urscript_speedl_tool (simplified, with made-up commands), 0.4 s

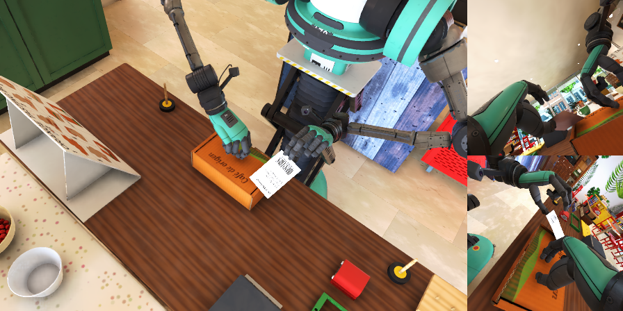R 53 777 610, 2 100 -1, 76 -2 -65, 28, tips 16 25 125, 24 68 125, 6 68 125, -10 41 66, -22 39 59. L 193 724 545, -66 34 -67, 23 94 25, 43, tips 15 -17 125, 23 -75 126, 6 -75 126, -10 -40 66, -21 -39 60. Base. Camera 1750, 5 80 60, 100 -6 0

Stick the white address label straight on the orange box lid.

right: speedl(in_tool([-0.093, 0.002, -0.037, 0.00, 0.00, 0.00]), a=5)
right: rq_move(181)
right: set_thumb([0.000, 0.000, 0.000])
right: set_index([0.000, 0.000, 0.000])
right: set_middle([0.000, 0.000, 0.000])
right: set_ring([0.000, 0.000, 0.000])
right: set_little([0.000, 0.000, 0.000])
left: speedl(in_tool([0.000, 0.000, 0.000, 0.00, 0.00, 0.00]), a=5)
left: rq_move(147)
left: set_thumb([0.000, -0.003, 0.000])
left: set_index([0.000, 0.000, 0.000])
left: set_middle([0.000, 0.000, 0.000])
left: set_ring([0.000, 0.000, 0.000])
left: set_little([0.000, 0.000, 0.000])
set_base([0.000, 0.000, 0.000])
